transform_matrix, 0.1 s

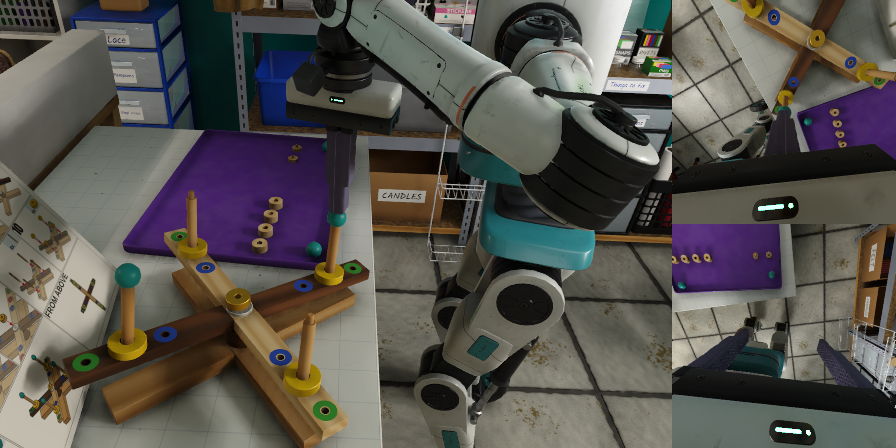R 277 -129 347, 0 0 -100, 0 -100 0, 128. L 265 409 183, 0 0 -100, 100 -3 0, 0. Base. Camera 102 991 568, 22 -79 -57, -95 -29 3
right matrix: 1.000 -0.001 0.000 0.277 -0.001 -1.000 0.003 -0.129 0.000 -0.003 -1.000 0.347; gripper: 0.128
left matrix: 0.028 1.000 0.003 0.265 1.000 -0.028 -0.001 0.409 -0.001 0.003 -1.000 0.183; gripper: 0.000
base: 0.000 0.000 0.000

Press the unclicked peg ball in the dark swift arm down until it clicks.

right matrix: 1.000 -0.001 0.000 0.278 -0.001 -1.000 0.002 -0.128 0.000 -0.002 -1.000 0.347
left matrix: 0.029 1.000 -0.002 0.268 1.000 -0.029 -0.002 0.414 -0.002 -0.002 -1.000 0.187
